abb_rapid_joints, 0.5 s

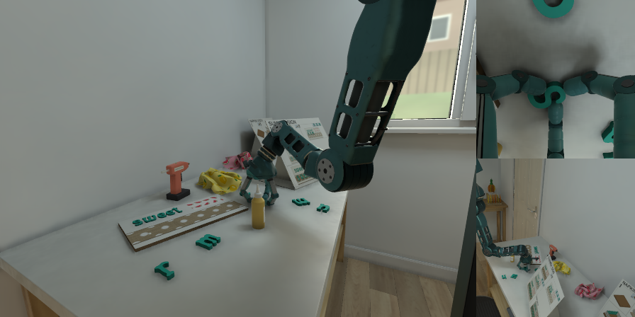R joints 43 10 100 39 -97 114, 398 -201 -3, 0 0 -100, -84 -54 0, 24, tips 0 -21 136, 17 10 136, -17 10 136. Torso joints 664. Base. Camera 110 451 287, 49 -85 -19, -87 -49 -3
MoveAbsJ [42.8,10.2,100.4,38.7,-96.7,114.5], vmax, fine, tool0;
g_MoveTo 23.6;
Set_thumb [0.0,-21.3,136.0];
Set_index [16.7,9.7,136.0];
Set_middle [-17.0,9.8,136.0];
Set_torso [664.0];
Set_base [0.0,0.0,0.0];

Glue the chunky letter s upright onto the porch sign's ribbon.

MoveAbsJ [42.8,10.2,100.3,38.7,-96.7,114.4], vmax, fine, tool0;
g_MoveTo 5.6;
Set_thumb [0.0,-16.5,133.6];
Set_index [10.9,6.2,133.4];
Set_middle [-11.1,6.3,133.4];
